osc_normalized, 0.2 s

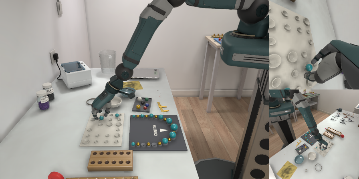R 616 322 29, 21 -23 -95, 59 81 -7, 15, tips 15 25 125, 15 68 126, 6 43 74. Camera 172 1036 570, 33 -83 -44, -93 -36 -1

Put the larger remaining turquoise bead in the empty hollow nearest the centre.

[0.002, -0.002, -0.016, 0.000, 0.000, 0.000, 0.68, 0.000, 0.000, 0.000, 0.000, 0.000, 0.000, 0.000, 0.000, 0.000]
